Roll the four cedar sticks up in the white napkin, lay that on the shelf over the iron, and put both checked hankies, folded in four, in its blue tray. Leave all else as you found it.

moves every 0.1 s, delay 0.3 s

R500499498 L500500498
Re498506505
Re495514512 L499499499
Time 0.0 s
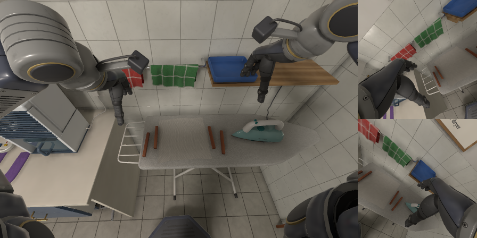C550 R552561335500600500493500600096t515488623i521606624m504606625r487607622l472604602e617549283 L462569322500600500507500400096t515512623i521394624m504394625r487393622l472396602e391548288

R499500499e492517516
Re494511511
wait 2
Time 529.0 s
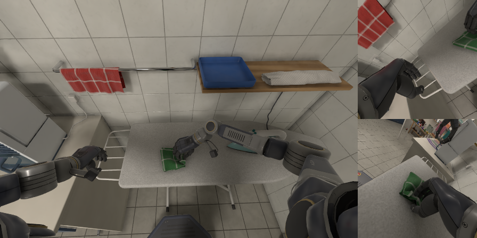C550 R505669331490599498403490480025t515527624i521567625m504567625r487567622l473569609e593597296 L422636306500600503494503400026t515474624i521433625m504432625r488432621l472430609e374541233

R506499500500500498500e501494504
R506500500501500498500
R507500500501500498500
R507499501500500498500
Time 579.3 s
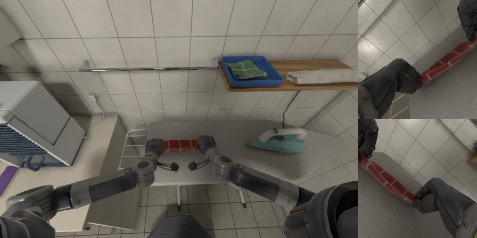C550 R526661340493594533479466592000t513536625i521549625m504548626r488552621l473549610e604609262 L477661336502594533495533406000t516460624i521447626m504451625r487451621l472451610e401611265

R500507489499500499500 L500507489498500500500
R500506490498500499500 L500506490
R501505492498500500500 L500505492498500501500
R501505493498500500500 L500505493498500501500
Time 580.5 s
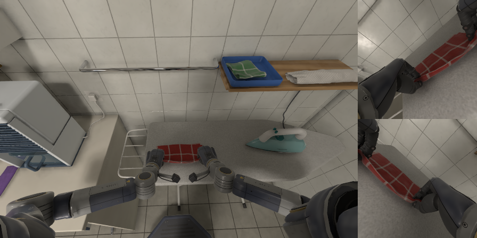C550 R527669329494596526479473594000t513536625i521549625m504548626r488552621l473549610e605609258 L478669325501597526494526404000t516460624i521447626m504451625r487451621l472451610e402613262

R500499498498500499500 L500499499498500500500m500503498
R500500497497500499500t503512496i500497499m500500499r500504500l499504500 L500499498497500500500t500493497i500503498m500498499r500496501l499495500
R500500497497500499500t502500499i501509501m500510500r499509501l498511501 L500500497496500500500t500504499i500494499m500489500r500491500l499489501
R500499497496500499500t502492500i500516501m500517500r500509500l498518501 L500500497496500500500t499512501i500486501m500487500r500487501l499484500
R500499497496500499500t501489500i500517500m500516500r500510500l500514500 L500499497497500501500t499514501i500487500m500486501r501491500l500486500
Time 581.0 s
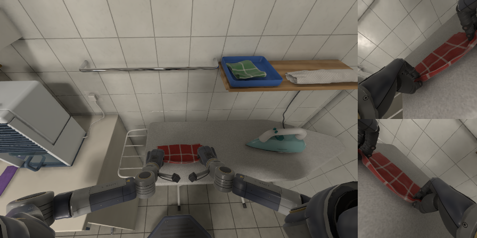C550 R527669329495597524478475595000t513536625i521549625m504548626r488552621l473549610e605609258 L478669325501597524494524403000t516460624i521447626m504451625r487451621l472451610e402612262

R500499497496500499500m500509500r500508500 L500499497497500501500i500492500r500490500l501493499
R500500496496500499500t500496500i500505499l501504499 L501500496496500500500t500504500l501495499
R500500496496500499500l501502499 L500500495495500500500
R500500496495500499500 L500499495494500500500
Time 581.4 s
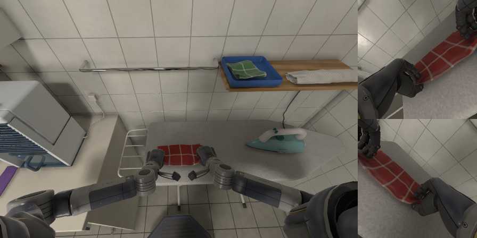C550 R527669328496598518478481596020t515529625i521564626m504565625r488563621l471566610e606608261 L478670324500598518494518402021t515471624i521434626m504436625r488439621l471434610e402612263

R500499495495500499500 L500499495495500500500
R500499495495500499500 L500500495495500501500
R500499494495500499500 L501500495495500501500
R500500494496500499500 L501499494496500500500
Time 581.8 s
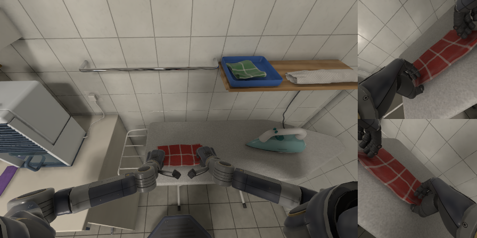C550 R527670326498599511478489597025t515527625i521566625m504566625r487567621l473568609e606607264 L478669322501599510494510401025t515473624i521433625m504433626r487433621l472431609e402612264

R500500494 L500499493497500500500
R500499493498500500500 L500500493498500500500
R501499492497500500500 L500500493498500500500
R501500493498500499500 L500500493498500500500
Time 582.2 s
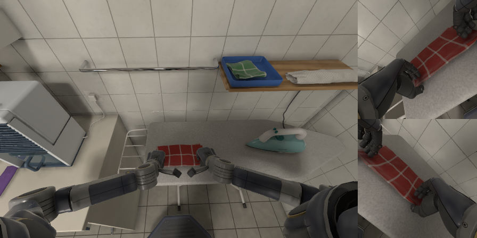C550 R527670323499600504478495597025t515527625i521566625m504566625r487567621l473569609e606606266 L478670319500600504494504400025t515473624i521433625m504433626r487433621l472431609e402612265

R500500493498500499500 L500500493498500500500
hold
L500499498
hold
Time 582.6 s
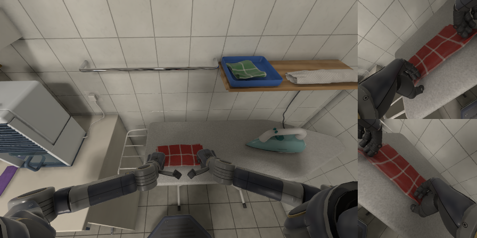C550 R528670321500600501478499598025t515527625i521566625m504566625r487567621l473569609e607605266 L479670317500600501494501400025t515473624i521433625m504433626r487433621l472431609e402612264

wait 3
R500494499500498500500t500493500i500508500m500507500r500507500l500508500 L499495499e498497504
R500488499500496500500 L498490498
R500486499500495500500i500506500m500506500 L497488497
R499487498500495500500 L496488498
